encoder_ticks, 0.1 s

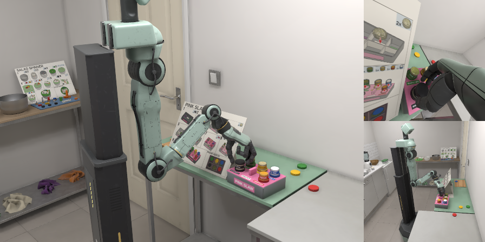R joints -4 -6 134 -21 -96 28, 484 -29 110, 0 0 -100, 85 -53 0, 47, tips 19 23 148, 31 89 150, 8 90 150, -14 51 70. Torso joints 701. Base. Camera -447 -1449 891, 39 86 -33, 90 -43 -4
2002,1984,3573,1810,952,2363,47,19,23,148,31,89,150,8,90,150,-14,51,70,701,0,0,2048

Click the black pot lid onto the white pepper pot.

2005,2016,3590,1809,907,2342,52,20,20,149,31,91,150,8,90,150,-14,50,77,701,0,0,2048
